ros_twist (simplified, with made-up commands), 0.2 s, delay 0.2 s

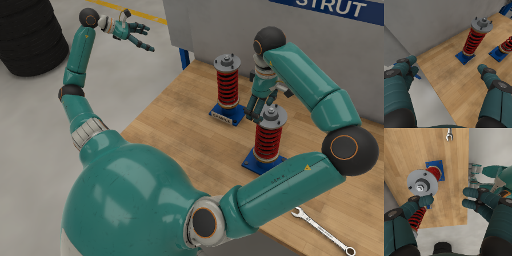R 420 -149 408, -1 -1 -100, -100 -1 1, 50, tips 0 -34 131, 12 33 132, -12 33 132. L 524 443 383, 65 -45 -61, -58 -82 -1, 118, tips 0 68 145, 12 -67 146, -12 -67 147. Base. Camera -118 -428 1076, 43 47 -77, 63 -76 -12

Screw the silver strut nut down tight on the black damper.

finished: true
